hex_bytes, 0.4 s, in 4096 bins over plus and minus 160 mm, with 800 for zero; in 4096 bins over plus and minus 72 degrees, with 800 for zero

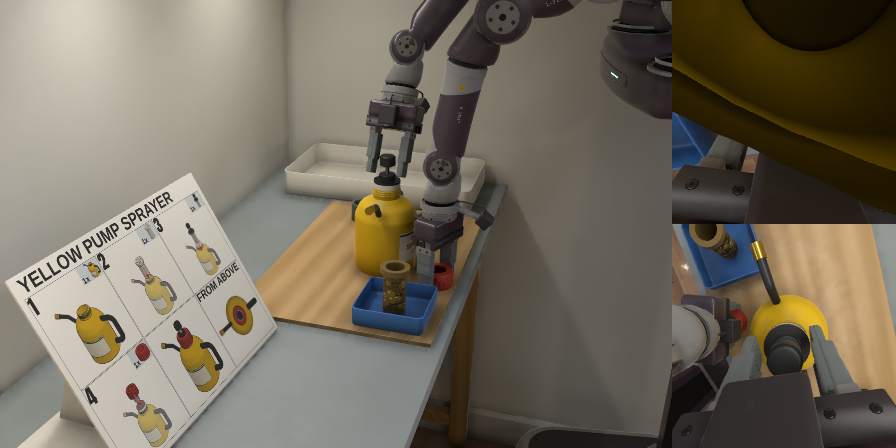R 95 483 1399, -16 94 -31, -89 0 45, 50. L 189 668 1322, 0 100 0, 65 -1 76, 59. Camera 694, 0 39 92, 100 0 0

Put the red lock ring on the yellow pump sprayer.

6DC82857880D8347F87718007FD4F67FE8057C87BD
